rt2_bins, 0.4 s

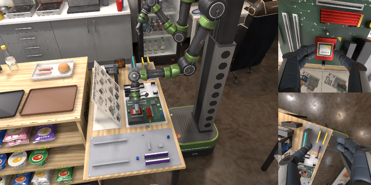R 392 -316 294, 0 0 -100, -91 -41 0, 65, tips 0 -42 145, 12 40 146, -12 40 146. L 528 310 38, 2 0 -100, -2 100 0, 47, tips 0 32 145, 12 -31 147, -12 -31 147. Base. Camera 577 1327 1068, -6 -75 -65, -99 11 -4

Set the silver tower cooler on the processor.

0 128 128 128 128 128 128 123 128 128 128 128 128 128 128 128 128 128 127 133 128 128 128 160 128 128 128 128 128 128 128 128 128 128 128 128
